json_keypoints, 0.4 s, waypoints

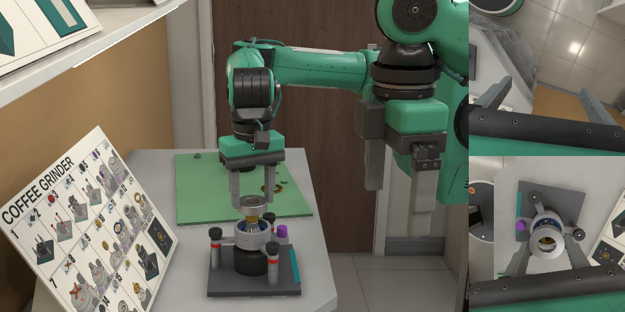R 526 167 1038, 0 -1 -100, 98 21 0, 55. L 430 559 1201, 0 0 -100, 0 100 0, 110. Camera 674 1087 1457, -12 -93 -34, -99 13 -3
{"right": {"points": [526.3, 167.3, 1158.4, 489.4, 158.8, 1038.4, 563.2, 174.5, 1038.4]}, "left": {"points": [429.9, 558.4, 1321.0, 430.1, 623.8, 1201.2, 430.0, 493.8, 1200.7]}}

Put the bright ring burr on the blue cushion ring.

{"right": {"points": [527.5, 167.8, 1153.8, 495.5, 160.0, 1033.8, 559.6, 173.7, 1033.7]}, "left": {"points": [430.0, 558.1, 1321.0, 430.2, 623.5, 1201.2, 430.1, 493.5, 1200.8]}}
